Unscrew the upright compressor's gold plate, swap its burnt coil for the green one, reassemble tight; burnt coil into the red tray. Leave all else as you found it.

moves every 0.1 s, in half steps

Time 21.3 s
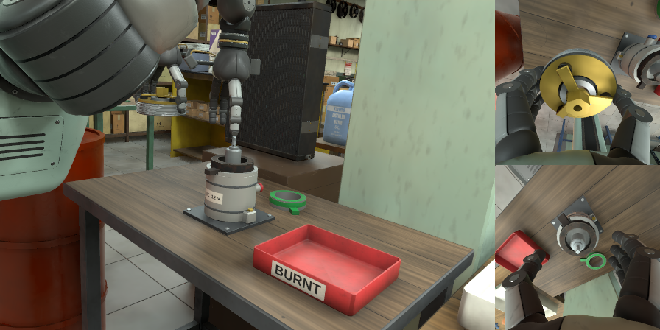C514 R494529459500600500476500597104t500438645i523560646m500560646r477560646e513439387 L452523489500600500581500441105t500563645i523445647m500440647r477444647e378434483

R520556499
R513560498
R503558497e515530516
R500546497e509522514
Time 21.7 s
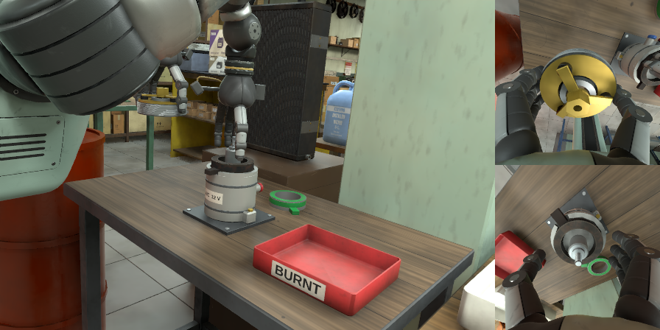C514 R497542460500600500476500597104t500438645i523560646m500560646r477560646e517446391 L452523489500600500581500441105t500563645i523445647m500440647r477444647e378434483

R498532496e506516511
R498516496
hold
hold
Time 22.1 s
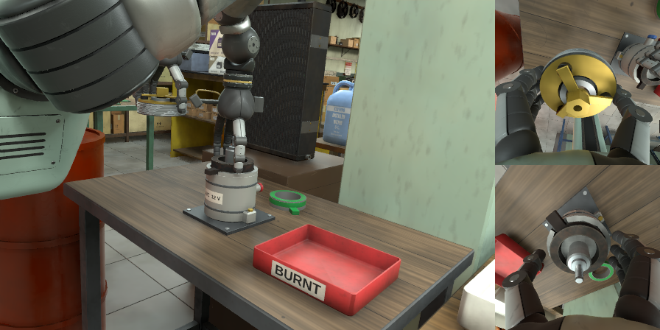C514 R497547460500600500476500597104t500438645i523560646m500560646r477560646e518448392 L452523489500600500581500441105t500563645i523445647m500440647r477444647e378433483

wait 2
Rt500504500i500496500m500496500r500496500
Rt500508500i500493500m500493500r500493500
Rt500511500i500490500m500490500r500490500
Rt500510500i500489500m500489500r500489500
Rt500507500i500494500m500499500r500494500
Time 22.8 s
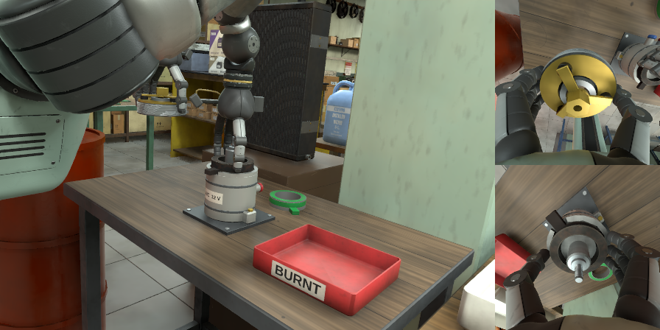C514 R497547460500600500476500597088t500447645i523551646m500553646r477551646e518448392 L452523489500600500581500441105t500563645i523445647m500440647r477444647e378433483

Rt500503500i500494500r500494500
Rt500500501i500497500m500495500r500497500
Rt500514500i500490500m500487500r500489500
Rt500529497i500484499m500480500r500483499
Rt500534495i500483499m500480500r500482499
R501488496t500537494i500480498m500476499r500478498
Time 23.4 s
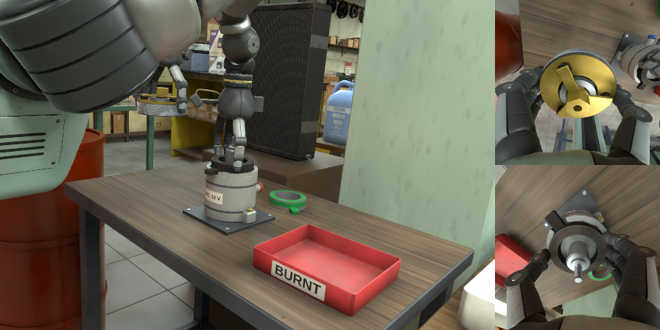C514 R497547460500600500476500597084t500449645i523545646m500551646r477546646e518448392 L452523489500600500581500441105t500563645i523445647m500440647r477444647e378433483

R501472496t500537493i500479498
R500446497
R498418496t500535494i500480498r500479498
R505404488501498501500t500534495i500482498m500478499r500480498e479456473
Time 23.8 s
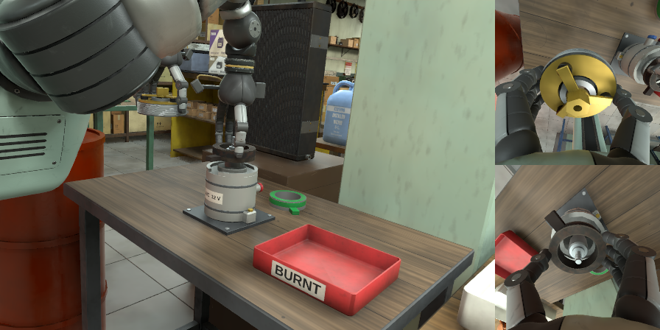C514 R497537460500600500476500597084t500449645i523545647m500550646r477546646e516443389 L452523489500600500581500441105t500563645i523445647m500440647r477444647e378433483

R516412474500496500500t500533495r500481498e487458461
R535434453500490500500t500532496m500479499e505468447
R552466428500484500500t500531496i500483499e527482432
R564494412500482500500r500482499e540494420
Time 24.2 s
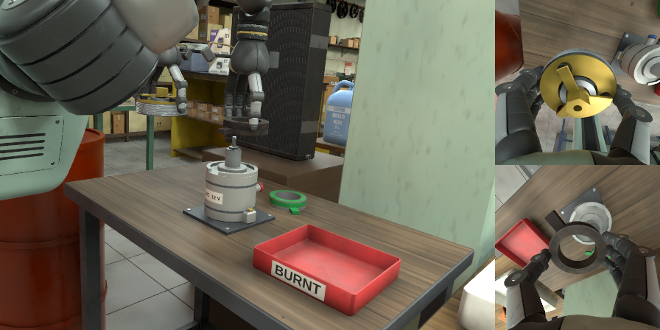C514 R504524450500600500469500595084t500449645i523545647m500550646r477546646e517436376 L452523489500600500581500441105t500563645i523445647m500440647r477444647e378434483

R564512412500480500500e543504423
R560530417500480500500e541514432
R555544422500480500500e540522439
R553556424499480499500e538530443
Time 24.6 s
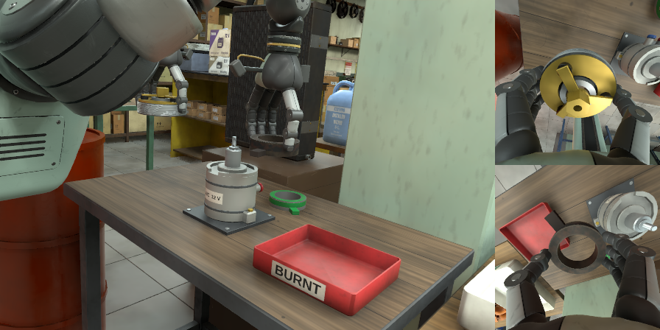C514 R517531432499600500455499589084t500449645i523545647m500550647r477546647e527439359 L452523489500600500581500441105t500563645i523445647m500440647r477444647e378434483

R550560427499480499500e539536449
R549562428500482500500e546552447
R551560430500482500500e543556444
R551558430499482499500e532548448
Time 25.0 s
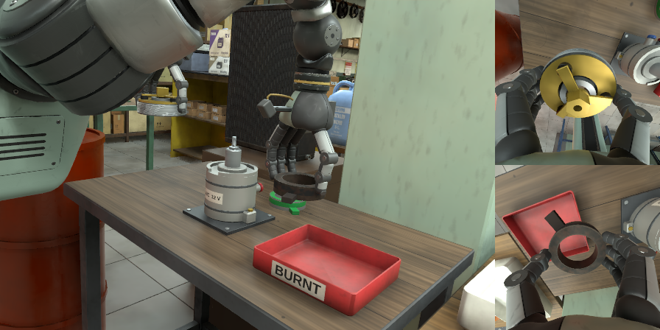C514 R529545416499600500442499581084t500449645i523545647m500550647r477546647e536450345 L452523489500600500581500441105t500563645i523445647m500440647r477444647e378434483

R544552437500482497500e528550452
R533542449501486499500e525550458
R521526465500492500500
R512512481499496499500
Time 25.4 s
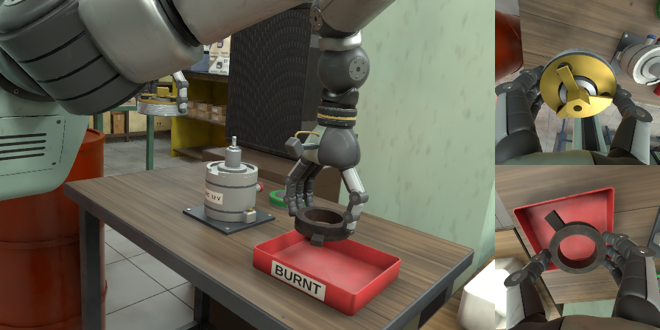C514 R536556405499600500434499575084t500449645i523545647m500550647r477546647e541459335 L452523489500600500581500441105t500563645i523445647m500440647r477444647e378433483

R502502491499498499500
hold
hold
hold
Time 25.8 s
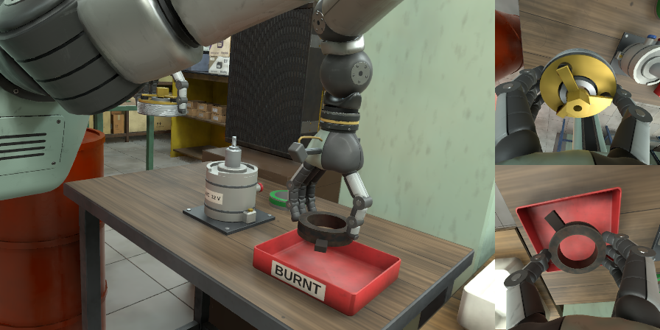C514 R537557404500600500433500574084t500449645i523545647m500550647r477546647e541460335 L452523489500600500581500441105t500563645i523445647m500440647r477444647e378434483

R499494499
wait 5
R496494502
hold
hold
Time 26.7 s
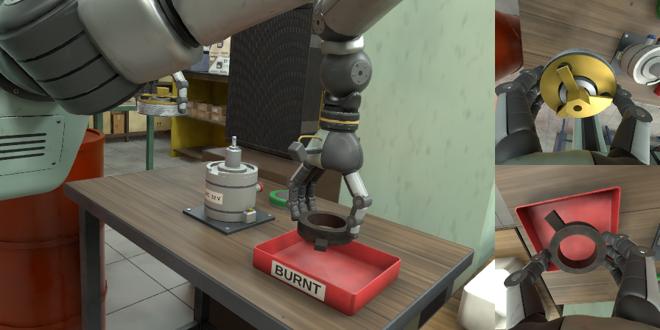C514 R537557405500600500433500574084t500449645i523545647m500550647r477546647e541460335 L452523489500600500581500441105t500563645i523445647m500440647r477444647e378434483

hold
R494512497
R494530497
R497548497e516540512
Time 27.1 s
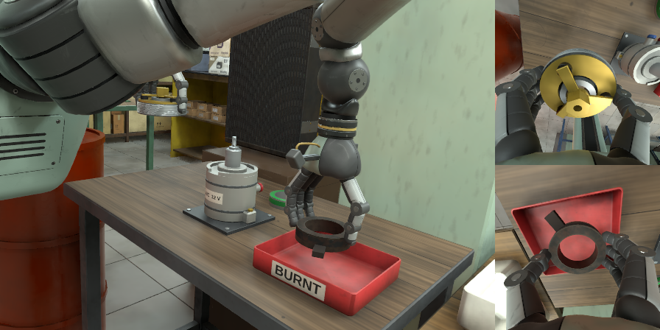C514 R537560404500600499433500574084t500449645i523545647m500550647r477546647e542461336 L452523489500600500581500441105t500563645i523445647m500440647r477444647e378434483

R499554499
R497548497
R497528500
R496516499
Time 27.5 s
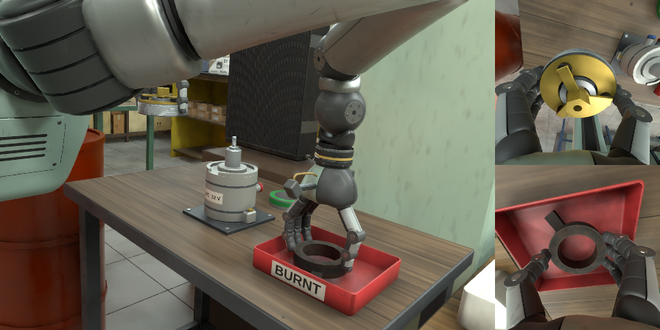C514 R537571404500600499433500574084t500449645i523545647m500550647r477546647e545468338 L452523489500600500581500441105t500563645i523445647m500440647r477444647e378434483

R497510497e506520503
R497504497e506516500
Re502506504
hold
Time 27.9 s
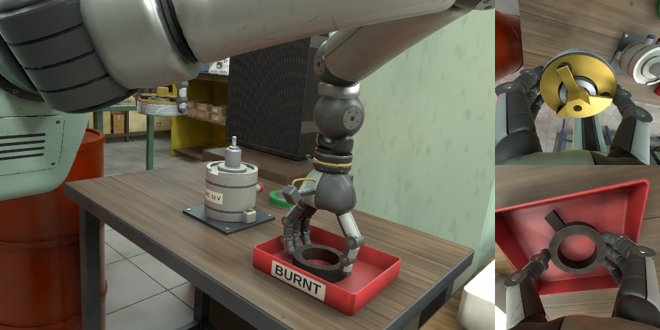C514 R537573404500600500433500574084t500449645i523545647m500550646r477546647e546471338 L452523489500600500581500441105t500563645i523445647m500440647r477444647e378434483

R499500499
R499504499t500524498i500487499m500485500r500486499
Rt500508500i500496500m500495500r500495500
R497502497t500499500i500501500m500501500r500501500
R498500496
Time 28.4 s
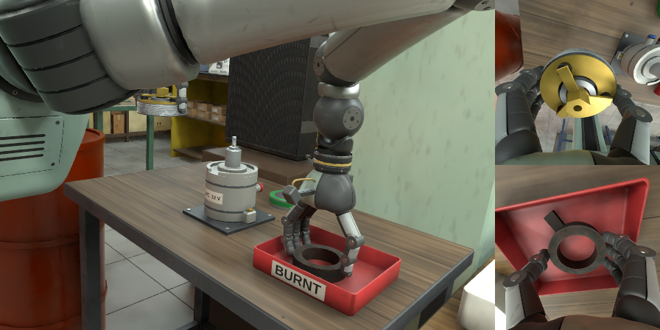C514 R537573405500600500433500574087t500446645i523545647m500551646r477547647e546471338 L452523489500600500581500441105t500563645i523445647m500440647r477444647e378434483

R498498496i500501500m500501500r500501500
Rt500500501i500501500m500501500r500501500
R497494497t500498500i500503500m500503500r500503500
R497480497t500495500i500510500m500507500r500508500
R499464501t500492500i500512500m500509500r500511500
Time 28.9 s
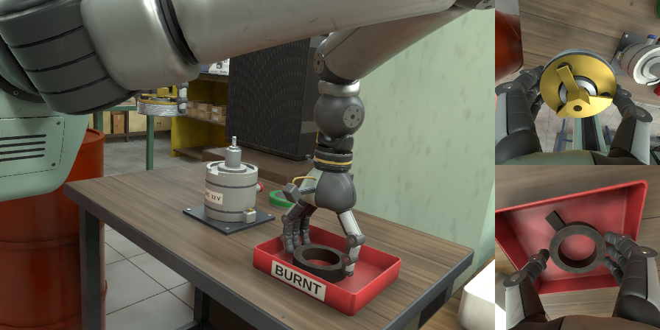C514 R537571404500600499433500574093t500445645i523549647m500555646r477550647e545471338 L452523489500600500581500441105t500563645i523445647m500440647r477444647e378434483

R496446516500496500500i500511500m500508500r500510500
R494432533500494500500m500504500e488460525
R491434557500490500500t500498500m500501500e485456552
R489444580500486500500m500498500e484460574
